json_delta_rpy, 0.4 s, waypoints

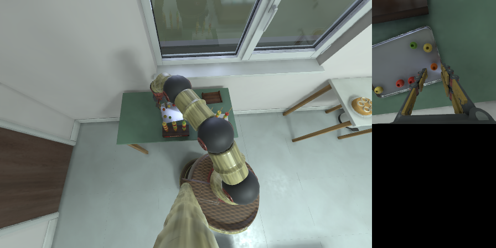R 536 498 73, 1 0 -100, -13 99 0, 41. Base. Camera 34 209 1082, 35 6 -93, 18 -98 0

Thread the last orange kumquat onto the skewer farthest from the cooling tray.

{"arm": {"position": {"x": 0.9, "y": 0.0, "z": -37.0}, "rotation": {"roll": -0.1, "pitch": 0.0, "yaw": -0.1}}}
